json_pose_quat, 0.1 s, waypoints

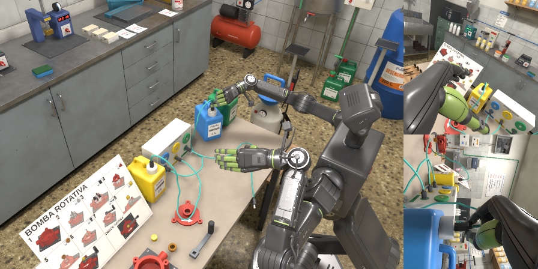R 667 -62 206, 71 55 -44, -43 83 35, 0, tips 12 41 123, 17 61 126, 6 45 63, -10 43 56, -22 42 51. L 335 340 405, 79 -33 -52, -48 -86 -18, 96, tips 15 12 123, 21 -106 124, 4 -106 125, -13 -107 122, -28 -104 102. Base. Camera -10 1070 1180, 41 -63 -66, -82 -57 4
{"right": {"position": [0.667, -0.062, 0.206], "rotation": [0.455, -0.107, 0.842, 0.269], "gripper": 0.000, "thumb": [0.012, 0.041, 0.123], "index": [0.017, 0.061, 0.126], "middle": [0.006, 0.045, 0.063], "ring": [-0.010, 0.043, 0.056], "little": [-0.022, 0.042, 0.051]}, "left": {"position": [0.335, 0.340, 0.405], "rotation": [0.047, 0.831, -0.260, 0.490], "gripper": 0.096, "thumb": [0.015, 0.012, 0.123], "index": [0.021, -0.106, 0.124], "middle": [0.004, -0.106, 0.125], "ring": [-0.013, -0.107, 0.122], "little": [-0.028, -0.104, 0.102]}, "base": [0.000, 0.000, 0.000]}

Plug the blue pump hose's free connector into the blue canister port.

{"right": {"position": [0.665, -0.059, 0.212], "rotation": [0.453, -0.110, 0.843, 0.268], "thumb": [0.012, 0.040, 0.122], "index": [0.017, 0.065, 0.126], "little": [-0.021, 0.042, 0.051]}, "left": {"position": [0.337, 0.340, 0.405]}, "base": [0.000, -0.001, 0.000]}
